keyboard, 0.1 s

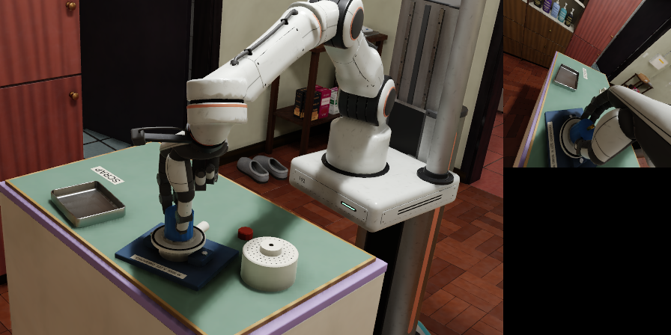R -85 569 1022, 1 100 0, -31 0 95, 43, tips 22 34 176, 33 98 178, 8 99 178, -14 57 87, -30 57 78. Base. Camera 671, 3 42 91, 100 -8 0

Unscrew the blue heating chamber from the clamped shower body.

> q9 x15 thumb -1 1 0 ring 0 1 -1 little 0 0 -1
